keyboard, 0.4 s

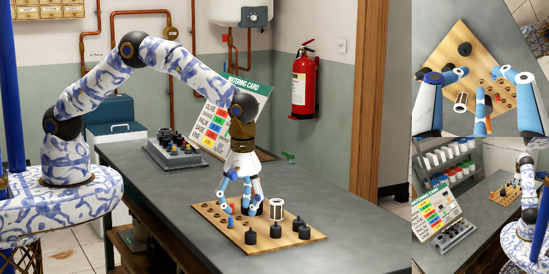R 81 540 1383, -1 100 1, -66 -2 75, 49, tips 0 -32 146, 28 16 146, -28 16 147. Base. Camera 620, 0 25 97, 100 2 0

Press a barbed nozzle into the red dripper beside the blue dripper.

> d15 f11 s44
